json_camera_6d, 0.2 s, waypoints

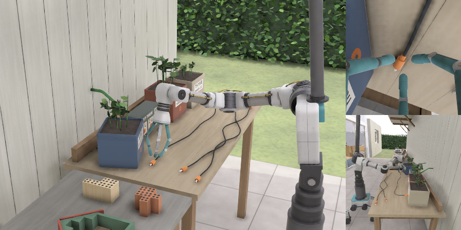R -79 181 2150, -17 98 5, 88 17 -44, 32, tips 0 -23 199, 19 11 200, -19 11 200. Base. Camera 1871, 1 -92 -39
{"arm": {"position": [-0.079, 0.181, 2.150], "rotation": [0.444, 0.029, 0.896, 0.881, 0.170, -0.442], "gripper": 0.032, "thumb": [0.000, -0.023, 0.199], "index": [0.019, 0.011, 0.200], "middle": [-0.019, 0.011, 0.200]}, "base": [0.000, 0.000, 0.000]}

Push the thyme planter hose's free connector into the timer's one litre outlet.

{"arm": {"position": [-0.083, 0.203, 2.149], "rotation": [0.480, 0.034, 0.877, 0.862, 0.166, -0.479], "gripper": 0.032, "thumb": [0.000, -0.023, 0.199], "index": [0.019, 0.011, 0.200], "middle": [-0.020, 0.011, 0.200]}, "base": [0.000, 0.000, 0.000]}
